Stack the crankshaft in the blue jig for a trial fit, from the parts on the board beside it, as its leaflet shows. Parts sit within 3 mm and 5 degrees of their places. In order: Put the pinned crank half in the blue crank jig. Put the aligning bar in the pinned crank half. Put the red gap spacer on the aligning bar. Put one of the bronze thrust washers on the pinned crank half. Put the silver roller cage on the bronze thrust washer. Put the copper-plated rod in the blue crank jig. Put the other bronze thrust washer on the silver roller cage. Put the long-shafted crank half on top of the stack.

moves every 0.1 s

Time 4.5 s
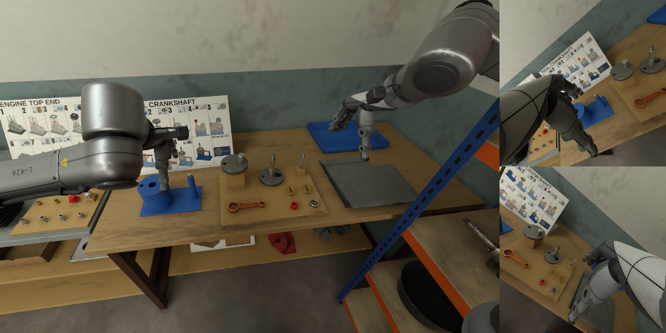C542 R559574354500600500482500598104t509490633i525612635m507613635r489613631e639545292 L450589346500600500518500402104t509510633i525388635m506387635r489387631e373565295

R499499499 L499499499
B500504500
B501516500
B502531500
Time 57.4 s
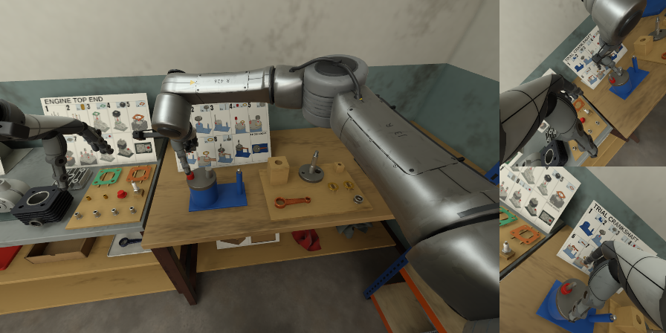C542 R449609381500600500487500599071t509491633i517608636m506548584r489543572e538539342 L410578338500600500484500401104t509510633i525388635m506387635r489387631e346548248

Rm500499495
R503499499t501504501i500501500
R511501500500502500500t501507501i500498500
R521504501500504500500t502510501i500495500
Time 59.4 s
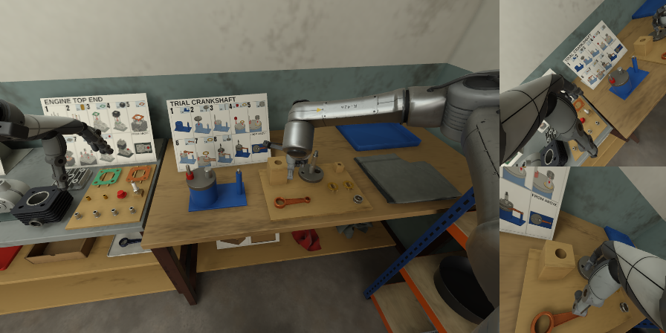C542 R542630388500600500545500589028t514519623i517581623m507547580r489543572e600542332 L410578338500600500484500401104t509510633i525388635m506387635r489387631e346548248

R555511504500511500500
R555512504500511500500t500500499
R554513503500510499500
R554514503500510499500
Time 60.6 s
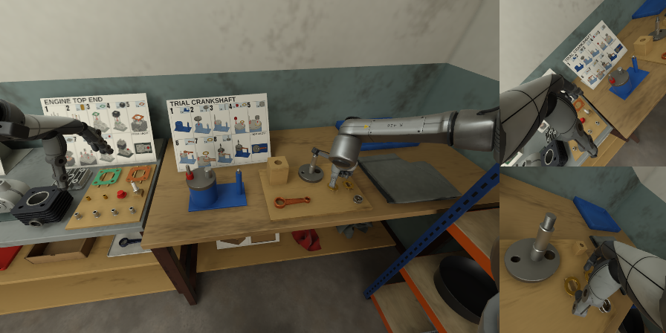C542 R583645391500600500568500574029t515519622i517582623m507547581r489543572e618548320 L410578338500600500484500401104t509510633i525388635m506387635r489387631e346548248

hold
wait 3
R499498499
hold
hold
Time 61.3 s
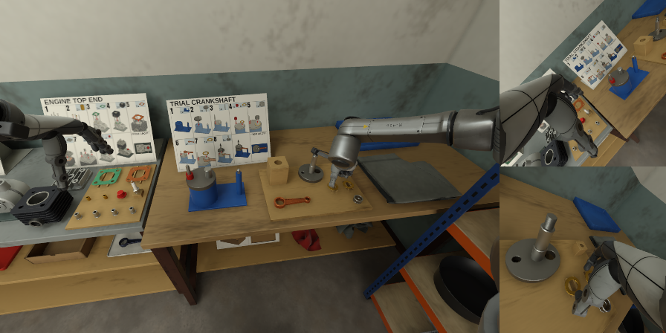C542 R583645391500600500568500574029t515519622i517582623m507547581r489543572e618548320 L410578338500600500484500401104t509510633i525388635m506387635r489387631e346548248

hold
R499505498
R499510498
R499514498
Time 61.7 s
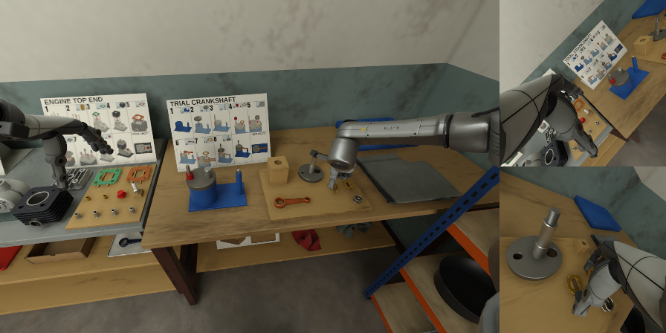C542 R583648391500600500568500574029t515519622i517582623m507547581r489543572e618549320 L410578338500600500484500401104t509510633i525388635m506387635r489387631e346548248

R500515499
R500514499500500501500
R500510499
R500505498
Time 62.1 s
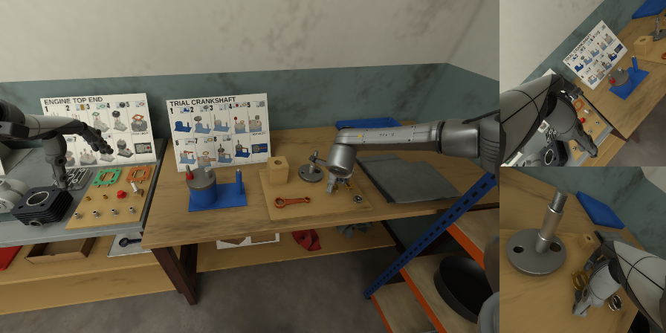C542 R582653391499600500568501574029t515519622i517582623m507547581r489543572e617552321 L410578338500600500484500401104t509510633i525388635m506387635r489387631e346548248

hold
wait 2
Rt500503500i500497500
Rt501504500i501495500
hold
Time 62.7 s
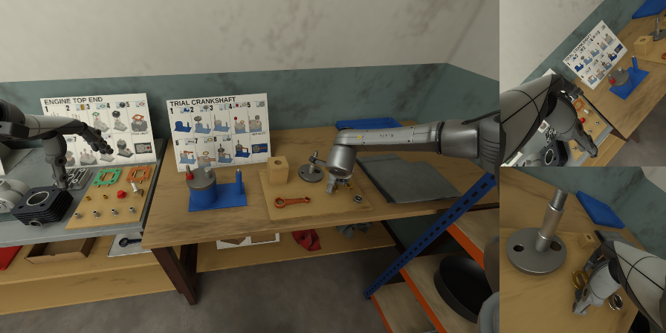C542 R582654391499600500568501574025t515522622i517579623m507547581r489543572e617553321 L410578338500600500484500401104t509510633i525388635m506387635r489387631e346548248

Rt501504500i501495500
Rt500504500i500495500
Ri500495500
Rt500501500i500499500m500500499
Rt500503499i501497499m500500498r500500498
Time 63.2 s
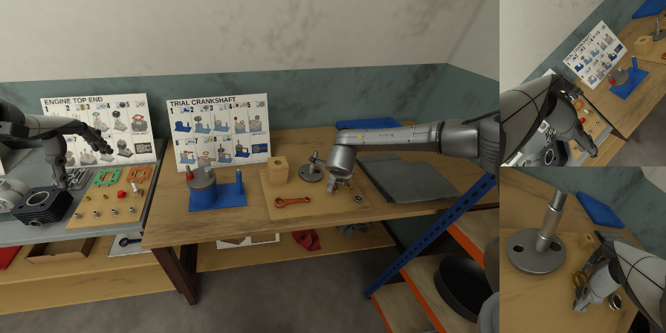C542 R583653391499600500568501574020t515524622i517575624m507547580r489543572e617553321 L410578338500600500484500401104t509510633i525388635m506387635r489387631e346548248

Rt500504499i501496498m500500496r500500497
Rt500505499i500495498r500500497
R500498499t500505499i500495499m500500497r500500497
R500495499t500506499m500500497r500500497
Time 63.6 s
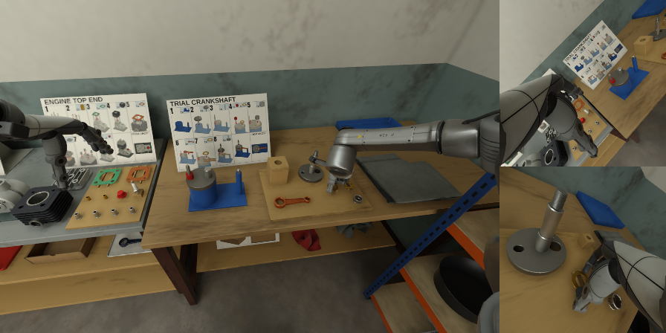C542 R582653391499600500568501574019t515525622i517574623m507547576r489544568e617553321 L410578338500600500484500401104t509510633i525388635m506387635r489387631e346548248

R500490500t500506499m500500497r500500497
R500485499t500504499i501496499m500500497r500500497
R500483499t500502500i501497499m500501497r500501498
R500482499t500502500m500501499
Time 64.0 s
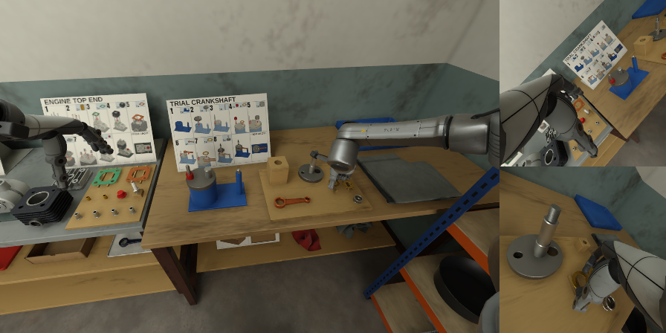C542 R583648391499600500568500573019t516525622i518575624m507547573r489544565e618550320 L410578338500600500484500401104t509510633i525388635m506387635r489387631e346548248

R500486499t500502500i500497499
R500493499t500503499i500497499
hold
hold
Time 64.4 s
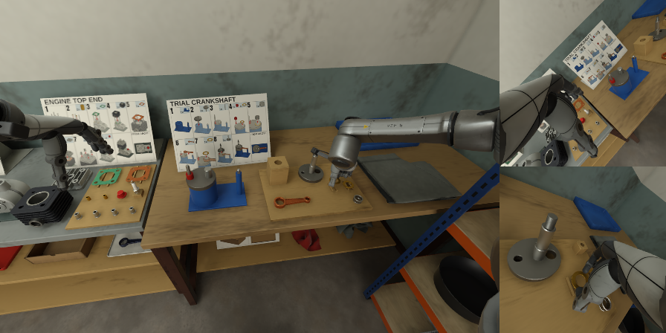C542 R582645391499600500568501574020t515525622i517574623m507548572r489544564e619548320 L410578338500600500484500401104t509510633i525388635m506387635r489387631e346548248

R492496499500498500500
R481493498500496500500
R468488497500494500500e487494510
R457485496501491500500
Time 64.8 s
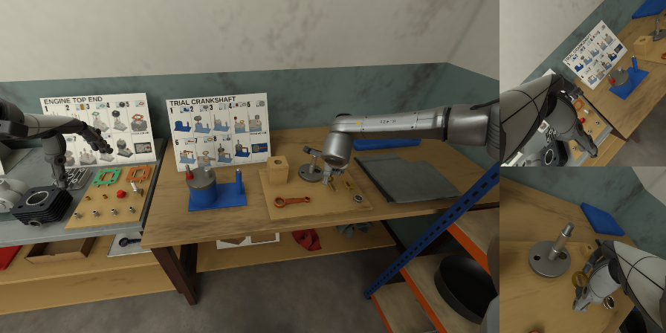C542 R572641391499600500562500578020t515525622i517574623m507548573r489544564e616545322 L410577338500600500484500401104t509510633i525388635m506387635r489387631e345547248

R451482495501490501500
R450481495500489501500t500504499r500500501
R450482495500489501500t500504499
R449483495500489501500t500503499
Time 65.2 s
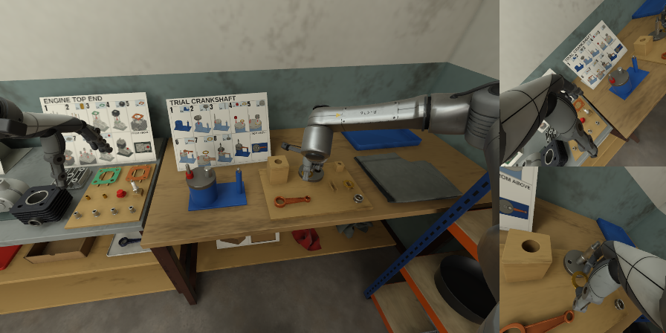C542 R551633389498600501549500587020t516525622i517575623m507548573r489544565e609543327 L410577338500600500484500401104t509510633i525388635m506387635r489387631e346547248

R449483495500489501500t500503499
R449484495500489501500
R448486495501489501500
R448488495501489501500
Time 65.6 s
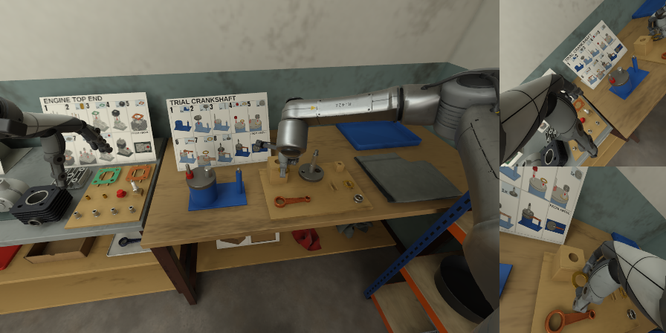C542 R531627388497600501536500593020t516525622i517574623m507548573r489544565e598542333 L410577338500600500484500401104t509510633i525388635m506387635r489387631e346547248

R448488496500489501500
R448488496500489501500t499503500
R448489495501489501500
R449489495501489502500
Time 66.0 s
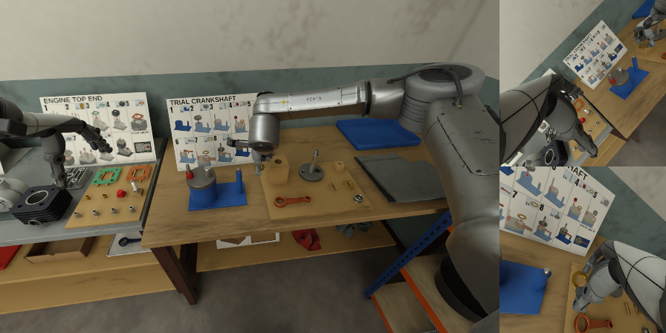C542 R505622386496600501518500598020t515525622i517574623m507548573r489544565e584541339 L410577338500600500484500401104t509510633i525388635m506387635r489387631e346547248

R449489495501488502500e467497509
R448488495501488502500t499503499
R448489495501489501500t500504499i501496499
R449490495500489501500t500505499i501495499r500501499
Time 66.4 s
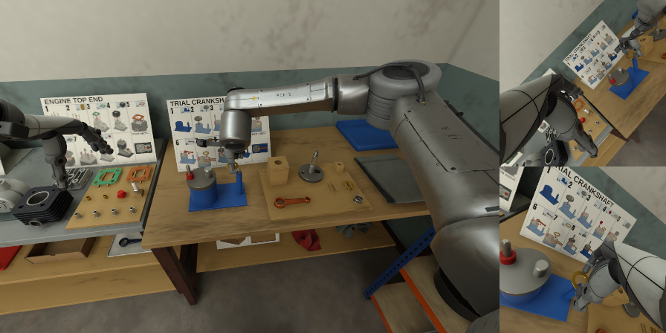C542 R483619385495600500501500600020t515525622i518574623m507548573r489544565e569541343 L410578338500600500484500401104t509510633i525388635m506387635r489387631e346547248

R450489495501489501500t500506499m500500498r500501498
R455492495501490502500t500506499i501494498m500500497r500501497
R468500496501493502500t500507499i501493498r500501497
R484508498500496501500t500507498i501492497m500500498
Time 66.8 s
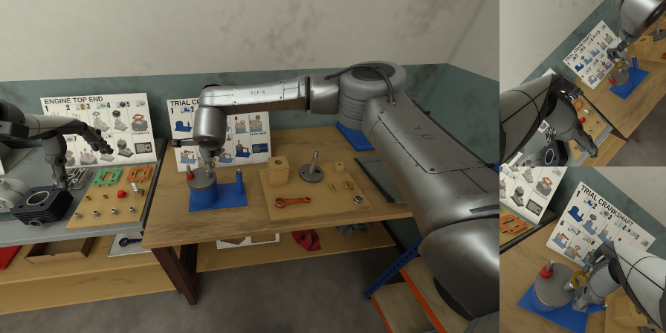C542 R466618383494600500488499599019t516525623i518574624m507548570r489546562e556542344 L410578338500600500484500401104t509510633i525388635m506387635r489387631e346547248

R496508499t500508498m500501498r500501498
Rt500505498i501494498
R502499499501500501500t499504499i500496499m500500501r500499501
Rt499504499m500499503r500499503
